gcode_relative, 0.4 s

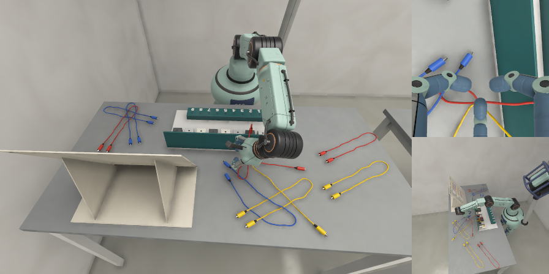R 527 -145 94, -51 -24 -83, -67 71 21, 26, tips 0 -21 133, 18 11 132, -18 10 132. Base. Camera 950 -306 688, -67 6 -74, 11 99 -2

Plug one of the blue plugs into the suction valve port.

G91 G1 X10.4 Y-18.3 Z-30.8 A3.3 B3.2 C2.6 S26.4
